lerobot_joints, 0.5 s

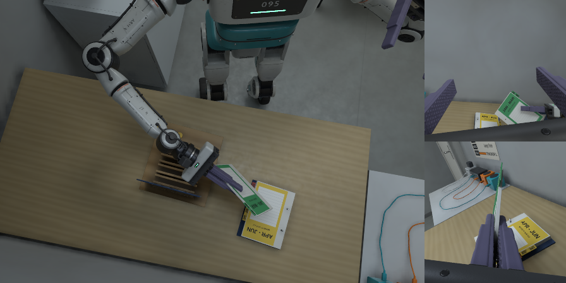R joints 74 55 -89 93 -33 13 -44, 631 -121 209, 59 75 -28, 62 -65 -43, 5. L joints 31 53 40 144 -92 83 44, 383 263 518, 87 -48 -7, -43 -83 37, 128. Torso joints 376. Base. Camera 646 -198 1106, -19 1 -98, 8 100 0
{"right_j1.pos": 74.2, "right_j2.pos": 55.0, "right_j3.pos": -89.2, "right_j4.pos": 92.9, "right_j5.pos": -32.8, "right_j6.pos": 13.4, "right_j7.pos": -43.7, "right_grip.pos": 4, "left_j1.pos": 31.1, "left_j2.pos": 53.0, "left_j3.pos": 40.1, "left_j4.pos": 143.8, "left_j5.pos": -91.8, "left_j6.pos": 83.2, "left_j7.pos": 43.7, "left_grip.pos": 100, "t1.pos": 375.7, "forward.pos": 0.0, "left.pos": 0.0, "turn_left.pos": 0.0}

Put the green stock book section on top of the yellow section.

{"right_j1.pos": 66.4, "right_j2.pos": 46.9, "right_j3.pos": -85.8, "right_j4.pos": 92.8, "right_j5.pos": -27.6, "right_j6.pos": -6.0, "right_j7.pos": -37.8, "right_grip.pos": 0, "left_j1.pos": 31.1, "left_j2.pos": 53.0, "left_j3.pos": 40.2, "left_j4.pos": 143.8, "left_j5.pos": -91.8, "left_j6.pos": 83.3, "left_j7.pos": 43.7, "left_grip.pos": 100, "t1.pos": 375.7, "forward.pos": 0.0, "left.pos": 0.0, "turn_left.pos": 0.0}
